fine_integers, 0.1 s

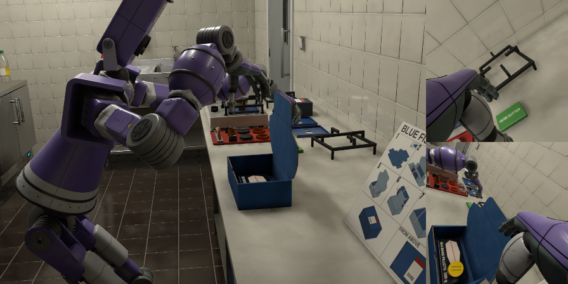R 456 -201 1174, 12 12 -98, 70 70 18, 96, tips 15 -17 120, 21 110 122, 4 111 123, -13 112 119. L 684 308 980, 0 -1 -100, -100 -8 1, 73, tips 15 -2 124, 21 -91 126, 4 -91 126, -13 -91 121. Base. Camera 280 -1402 1420, 6 96 -28, 100 -8 -4
45625,-20121,117418,11738,28300,2505,9600,1526,-1692,12031,2113,11015,12150,386,11116,12268,-1272,11150,11914,68414,30829,98046,23021,-21243,26,7329,1457,-244,12431,2103,-9062,12571,366,-9085,12570,-1251,-9148,12120,0,0,0

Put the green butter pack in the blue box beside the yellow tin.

45626,-20134,117414,11739,28310,2522,9600,1491,-1648,12067,2115,11020,12147,387,11119,12266,-1270,11163,11909,69558,30840,97546,23370,-20971,-29,7340,1472,-319,12432,2096,-8996,12568,368,-9100,12571,-1248,-9164,12120,-6,-1,0
